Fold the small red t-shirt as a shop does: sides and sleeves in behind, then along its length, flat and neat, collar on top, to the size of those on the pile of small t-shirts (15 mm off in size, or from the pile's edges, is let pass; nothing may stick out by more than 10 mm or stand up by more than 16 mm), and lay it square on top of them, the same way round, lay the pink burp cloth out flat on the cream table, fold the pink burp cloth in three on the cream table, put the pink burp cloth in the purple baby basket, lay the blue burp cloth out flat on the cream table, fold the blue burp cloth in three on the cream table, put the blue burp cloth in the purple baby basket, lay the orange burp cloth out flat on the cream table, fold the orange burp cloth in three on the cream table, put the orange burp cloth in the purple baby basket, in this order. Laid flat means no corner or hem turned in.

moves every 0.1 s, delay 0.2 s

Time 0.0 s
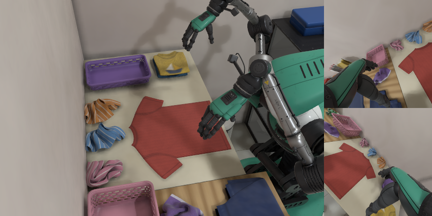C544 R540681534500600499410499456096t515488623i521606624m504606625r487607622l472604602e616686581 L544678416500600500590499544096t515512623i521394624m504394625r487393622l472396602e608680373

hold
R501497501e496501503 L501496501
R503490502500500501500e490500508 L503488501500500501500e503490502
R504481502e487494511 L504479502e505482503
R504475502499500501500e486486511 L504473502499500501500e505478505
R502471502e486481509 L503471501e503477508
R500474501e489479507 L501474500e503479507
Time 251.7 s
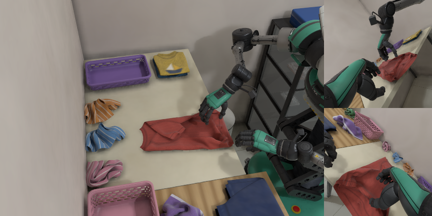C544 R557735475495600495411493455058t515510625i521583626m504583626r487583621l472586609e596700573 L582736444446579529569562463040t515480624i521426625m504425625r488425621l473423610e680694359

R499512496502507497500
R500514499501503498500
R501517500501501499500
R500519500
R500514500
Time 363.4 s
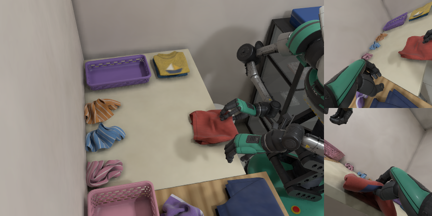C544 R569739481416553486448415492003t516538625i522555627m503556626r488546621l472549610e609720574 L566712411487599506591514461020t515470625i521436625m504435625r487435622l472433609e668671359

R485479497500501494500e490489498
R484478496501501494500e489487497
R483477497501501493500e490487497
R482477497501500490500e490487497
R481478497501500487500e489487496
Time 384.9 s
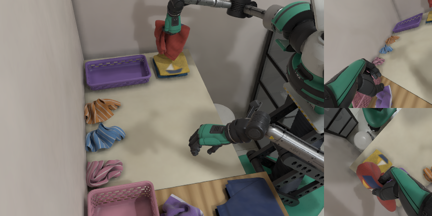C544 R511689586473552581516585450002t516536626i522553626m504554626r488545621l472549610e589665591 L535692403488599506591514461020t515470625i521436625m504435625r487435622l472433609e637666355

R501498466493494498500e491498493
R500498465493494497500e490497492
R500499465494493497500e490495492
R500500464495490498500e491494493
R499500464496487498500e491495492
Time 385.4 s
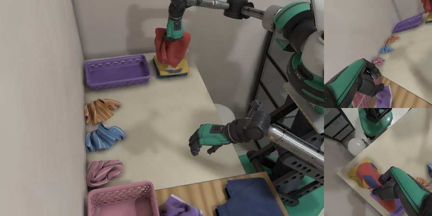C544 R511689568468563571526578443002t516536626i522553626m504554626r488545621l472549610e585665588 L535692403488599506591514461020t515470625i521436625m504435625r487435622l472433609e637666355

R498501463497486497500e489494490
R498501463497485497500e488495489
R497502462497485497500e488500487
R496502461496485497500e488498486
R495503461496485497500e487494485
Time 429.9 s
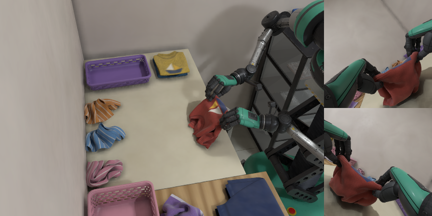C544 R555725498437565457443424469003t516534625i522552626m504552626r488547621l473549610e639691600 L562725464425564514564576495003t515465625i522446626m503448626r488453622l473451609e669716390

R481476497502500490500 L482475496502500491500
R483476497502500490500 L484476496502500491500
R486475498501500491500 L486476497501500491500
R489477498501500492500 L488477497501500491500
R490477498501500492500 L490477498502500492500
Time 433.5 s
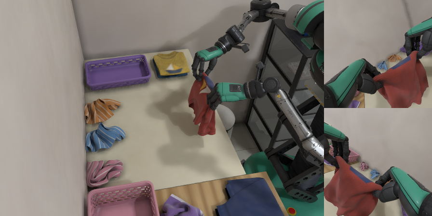C544 R541696496472589464416459464003t516534625i522552626m504552626r488547621l473549610e617673597 L549696461460589521591541501003t515465625i522447626m503448625r488453622l473451609e637698388

R511500502502500488500 L511500502502500488500
R513499503502500487500 L512499502503500487500
R514500503503500486500 L514500502503500486500
R515500502503499486500 L515501502502500485500
R516500502503499486500 L515501503502501486500
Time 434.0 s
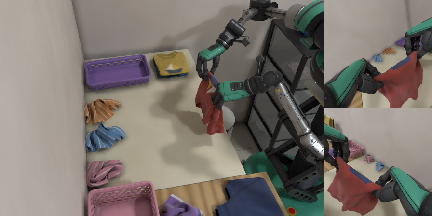C544 R548696497491594468409479463003t515534625i522552626m504552626r488547621l473549610e615671596 L555696463479594525598521502002t515465625i522447626m503448625r488453622l473451609e634696390

R516501503502500486500 L515501503503501486500
R517504503502500487500 L516503503502500487500
R517507503502500488500 L517506503502500489500
R517509503502500489500 L517510504502500490500
R517512503502500490500 L517513503502500490500e504503499
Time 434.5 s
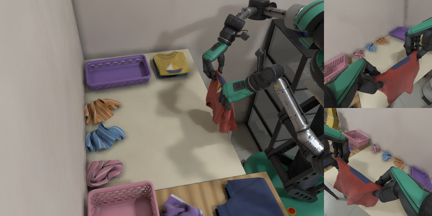C544 R557697499515595473407504462003t515534625i522551626m504552625r488547621l473549610e613670595 L564697464503595530600496502002t515465625i522447626m503448625r488453622l473451609e631695393

R516514503502500491500 L516514503501500491500
R515514503502500492500 L516514503501500491500
R515513503502500492500 L515514503502500492500
R514512503502500493500 L513512502502500493500
R509508502501500496500 L508507501
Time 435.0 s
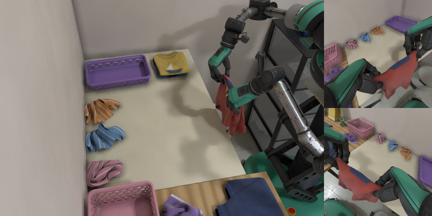C544 R566704501531592477410521463003t515533625i522551626m504552625r488547621l473549610e615670596 L573703466519592534598479502002t515465625i522447626m503448625r488453622l473451609e633697393

L503502501500500498500
hold
hold
hold
hold
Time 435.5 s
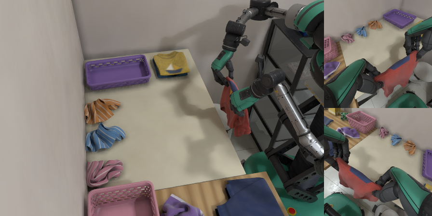C544 R570707502537590478411527463003t515533625i522551626m504552625r488547621l473549610e615671596 L577707467525590535596472502002t515465625i522447626m503448625r488453622l473451609e635699393

hold
hold
hold
hold
hold
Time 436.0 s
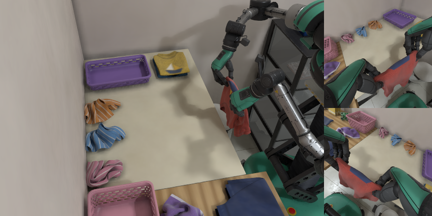C544 R570707502537590478411527463003t515533625i522551626m504552625r488547621l473549610e615671596 L577707467525590535596472502002t515465625i522447626m503448625r488453622l473451609e635699393

hold
hold
hold
hold
hold
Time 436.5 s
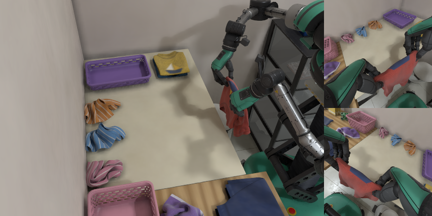C544 R570707502537590478411527463003t515533625i522551626m504552625r488547621l473549610e615671596 L577707467525590535596472502002t515465625i522447626m503448625r488453622l473451609e635699393

hold
hold
hold
hold
hold
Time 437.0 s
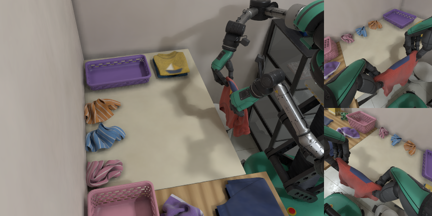C544 R570707502537590478411527463003t515533625i522551626m504552625r488547621l473549610e615671596 L577707467525590535596472502002t515465625i522447626m503448625r488453622l473451609e635699393

hold
hold
hold
hold
hold
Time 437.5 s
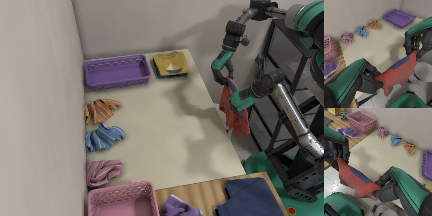C544 R570707502537590478411527463003t515533625i522551626m504552625r488547621l473549610e615671596 L577707467525590535596472502002t515465625i522447626m503448625r488453622l473451609e635699393

R504504500500500499500 L504504500
R507509501 L508509501500500499500
R509512502500500498500 L509512502
R508513502 L508512502500500498500
R506513501501500498500 L506513501
R504514501 L504514500501501498500
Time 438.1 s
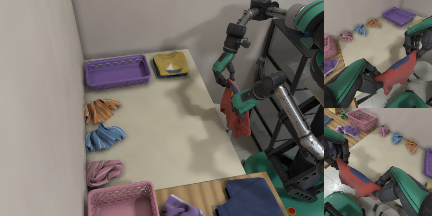C544 R572710502538590478412529463003t515533625i522551626m504552625r488547621l473549610e617671597 L580710468526590535596471502002t515465625i522447626m503448625r488453622l473451609e637701392

R502515500500500498500e501500500 L502515500
R500517500500500498500 L500517500500500498500
R498518500 L498518500500499498500
R498520500501500498500 L497519500501500498500
R496518500501500497500 L495518499501500498500
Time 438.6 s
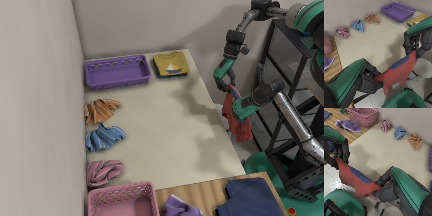C544 R574718503541589479413532464003t515533625i522551626m504552625r488547621l473549610e618672598 L581718468529589535595468501002t515465625i522447626m503448625r488453622l473451609e641703392

R493516499500500497500 L493516498501500497500
R489514497500500496500 L489514497501500496500
R485513497501500496500 L485513497501500495500
R481512496501500495500 L480511496500500495500
R478511496501500495500 L478511496500500496500
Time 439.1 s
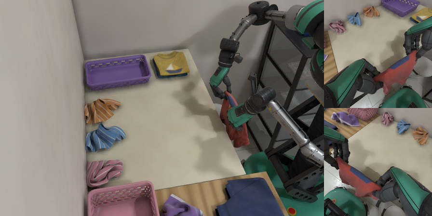C544 R571727502546586480414537464003t515533625i522551626m504552625r488547621l473549610e615676594 L578727467534586537593463501002t515465625i522447626m503448625r488453622l473451609e642705393

R479510496501500495500 L479510496501500496500
R480510496501500496500 L480511496501499495500
R481511497501500496500 L481510496501499495500
R482510497501500495500 L481510496501500496500
R483509496501501495500 L482509496501500496500
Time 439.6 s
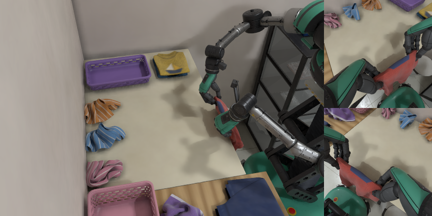C544 R561733500554582482418545464003t515533625i522551626m504552625r488547621l473549610e608681585 L568733465542582538589454500002t515465625i522447626m503448625r488453622l473451609e636704398

R483509496501501496500 L483508497501500496500
R484508497500500496500 L484507496501500496500
R485506497500500496500 L484506497501500496500
R485506497501500496500 L484506497500499496500
R486506497501500496500 L485505497500499497500
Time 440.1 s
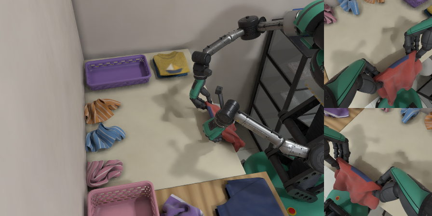C544 R551738498561577483423553465003t515533625i522551626m504552625r488547621l473549610e602685576 L559738463549577540585447499002t515465625i522447626m503448625r488453622l473451609e630701404

R486505497501500497500 L486505497500500497500
R486504497501500497500 L486504497501500497500
R487504497500500497500 L486503497501500497500
R488503498500500497500 L487503497500500497500
R493502499
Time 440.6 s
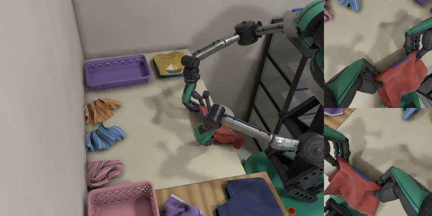C544 R544741496566573484427559466003t515533625i522551626m504552625r488547621l473549610e597685565 L551741462554573541581441498002t515465625i522447626m503448625r488453622l473451609e624696410

L498500500
hold
hold
hold
hold
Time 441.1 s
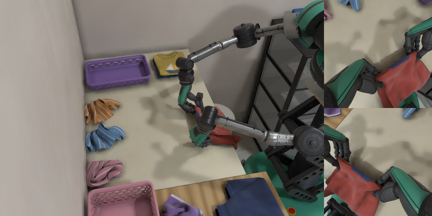C544 R540742496568571484428561466003t515533625i522551626m504552625r488547621l473549610e595685561 L548742461557572541579439498002t515465625i522447626m503448625r488453622l473451609e620693413

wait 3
R497500499 L497501499
R494501499 L494502499
R492502498 L492502499
R492503498 L491501498
R493503498 L492501498
